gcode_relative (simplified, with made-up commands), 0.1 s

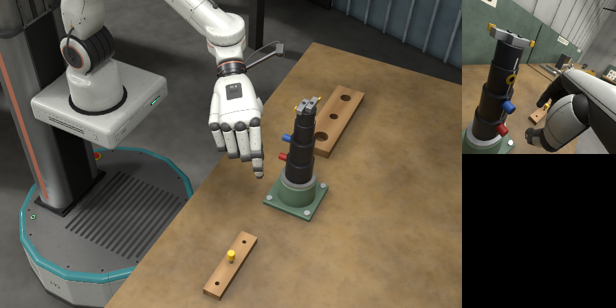R 671 -170 142, 36 -17 -92, 41 -85 32, 33, tips 21 29 177, 21 104 178, 9 62 105, -14 57 94, -31 55 85. Base. Camera 1048 -981 1043, -34 62 -70, 88 48 0

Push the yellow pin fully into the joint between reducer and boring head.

G91 G1 X3.5 Y-13.2 Z-5.7 A-3.2 B4.1 C2.8 S32.3
M100 (index) 0.0 -0.9 -0.1
